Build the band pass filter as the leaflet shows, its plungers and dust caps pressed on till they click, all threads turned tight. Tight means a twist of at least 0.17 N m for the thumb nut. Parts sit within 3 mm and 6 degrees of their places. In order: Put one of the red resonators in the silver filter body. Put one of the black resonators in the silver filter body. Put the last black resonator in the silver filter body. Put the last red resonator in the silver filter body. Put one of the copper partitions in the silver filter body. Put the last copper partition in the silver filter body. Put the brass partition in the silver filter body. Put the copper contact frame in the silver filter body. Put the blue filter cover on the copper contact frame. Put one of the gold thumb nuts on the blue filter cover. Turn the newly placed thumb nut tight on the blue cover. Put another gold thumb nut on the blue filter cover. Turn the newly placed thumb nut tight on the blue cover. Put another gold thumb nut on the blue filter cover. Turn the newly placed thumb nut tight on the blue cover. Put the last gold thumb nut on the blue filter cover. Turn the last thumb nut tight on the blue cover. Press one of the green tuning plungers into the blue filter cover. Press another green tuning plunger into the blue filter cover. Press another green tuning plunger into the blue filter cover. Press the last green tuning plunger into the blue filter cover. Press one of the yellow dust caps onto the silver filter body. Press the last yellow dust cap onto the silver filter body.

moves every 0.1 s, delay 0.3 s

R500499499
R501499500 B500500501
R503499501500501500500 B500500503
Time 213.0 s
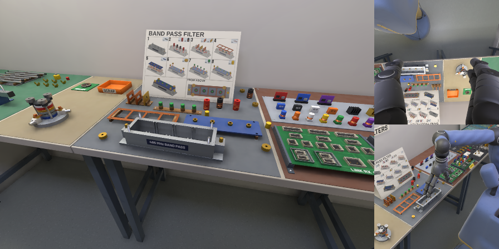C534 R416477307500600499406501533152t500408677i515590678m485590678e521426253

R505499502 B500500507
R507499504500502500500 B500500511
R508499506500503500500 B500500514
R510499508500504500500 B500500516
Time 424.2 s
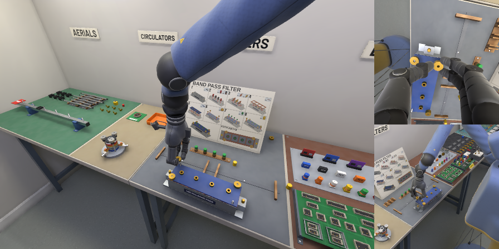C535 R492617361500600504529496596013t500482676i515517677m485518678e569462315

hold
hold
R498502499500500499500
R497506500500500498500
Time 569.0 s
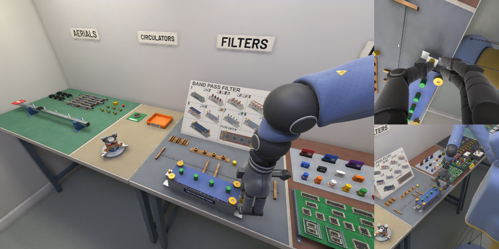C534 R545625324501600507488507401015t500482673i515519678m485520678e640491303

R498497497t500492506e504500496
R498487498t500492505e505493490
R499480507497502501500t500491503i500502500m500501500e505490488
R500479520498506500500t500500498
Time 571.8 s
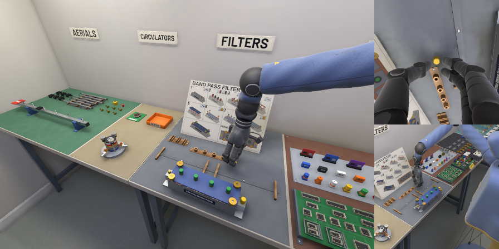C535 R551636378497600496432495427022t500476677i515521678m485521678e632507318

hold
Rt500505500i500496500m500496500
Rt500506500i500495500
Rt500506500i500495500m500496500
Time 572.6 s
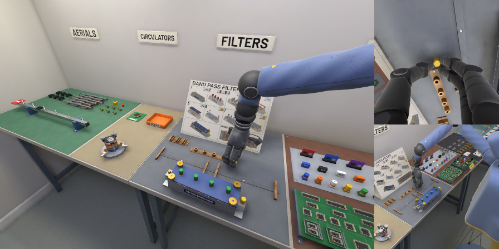C535 R551638378497600496432495427011t500483677i515517678m485517678e631508319

Rm500494500
Rm500495500
Rt500501500m500499500
Rt500504499i500497499m500499499
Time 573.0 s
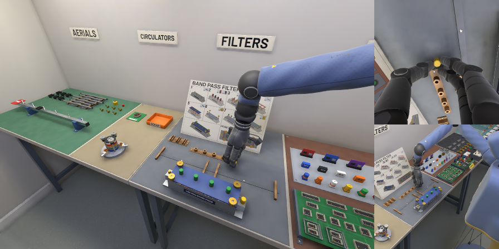C535 R551638378497600496432495427009t500482677i515517678m485510678e631508319

Rt500506498i500495498m500498498
hold
Rt500505498i500494498m500498499
hold
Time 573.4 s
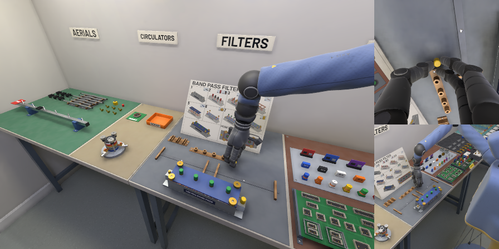C535 R551638378497600496432495427006t500484676i515517678m485508677e631508319

hold
R499491499
R499481499
R498467499
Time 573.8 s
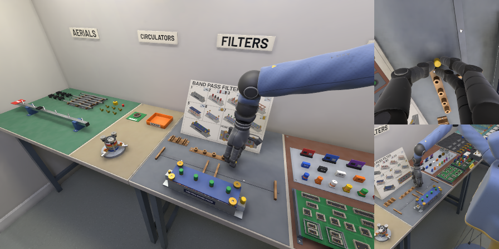C535 R551638378497600496432495427004t500485676i515517678m485507676e631508319

R496458498e499478489
R487455496e493475492
R475460493499500500500e487479498
R461474490499501500500e480487507
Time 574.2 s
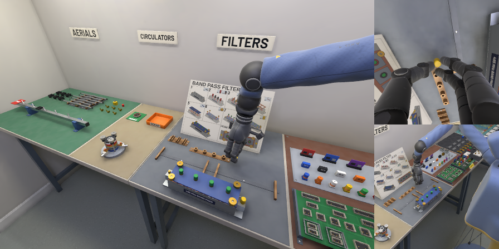C535 R550625378497600496432495427004t500485676i515517678m485506676e632501315

R452487488499501500500e475495514
R448495486499501500500e472499518
R448498486499501501500e471502518
R447499485499501501500e469504519
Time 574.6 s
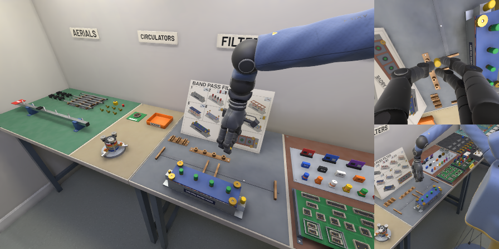C535 R536614374497600496431494428004t500485676i515517678m485506676e623493317

R447499485e468504519
R448499485499501501500e467504518
R448500485e466505517
R447500485499501501500e464506517
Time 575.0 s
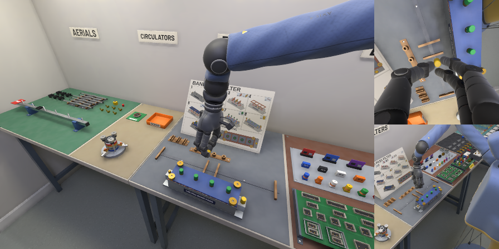C535 R511613367496600494430493429004t500485676i515517678m485506676e609493325

R448502486e463507517
R453510487499501501500e466512517
R462518489
R476520493
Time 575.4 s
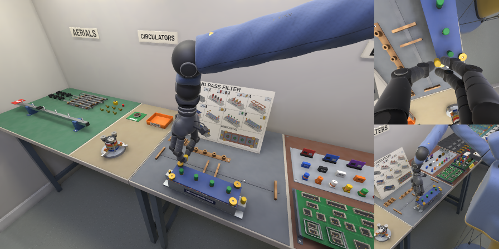C535 R492614362496600493429492430004t500485676i515517678m485506676e593495332

R489517497
R497509499
R500502499500500500500
hold
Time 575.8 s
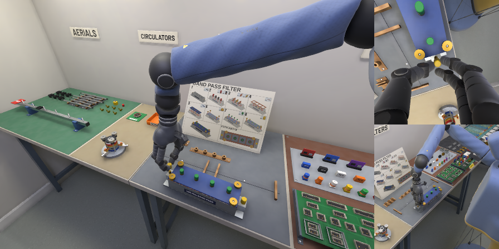C535 R481622359495600492429491430004t500485676i515517678m485506676e585501337

hold
R500501500499500500500
R501504501498500499500
R500506501498500499500
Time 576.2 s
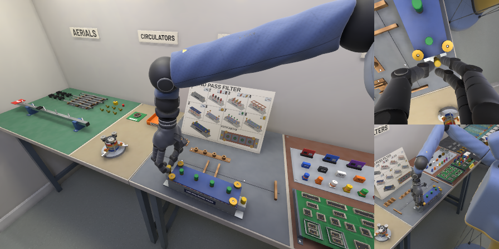C535 R481623359495600492429491430004t500485676i515517678m485506676e585501338

R499505500
R499505499
R499505499
R498505499
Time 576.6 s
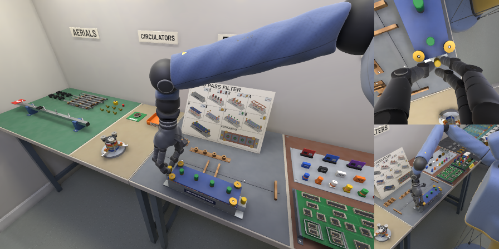C535 R481625360496599490429490431004t500485676i515517678m485506676e584503339

R499504499
R499502499
hold
hold
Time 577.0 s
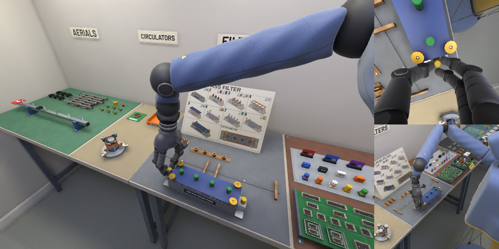C535 R481627359496599490429490431004t500485676i515517678m485506676e584505339

Rt500502499i500495498
Rt500501500i500498500
Rt500499500i500501500m500501500
Rt500498500i500502500m500503500
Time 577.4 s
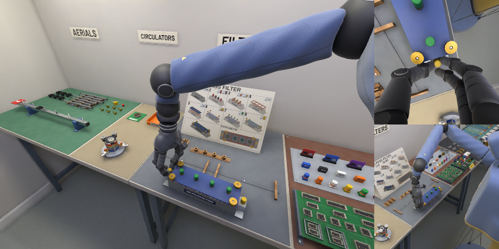C535 R481628359496599490429490431004t500485676i515517678m485506676e584505339

Rt500497500i500503500m500504500
Rt500496500i500504500m500505500
Ri500503500m500505501
Ri500499500m500508501
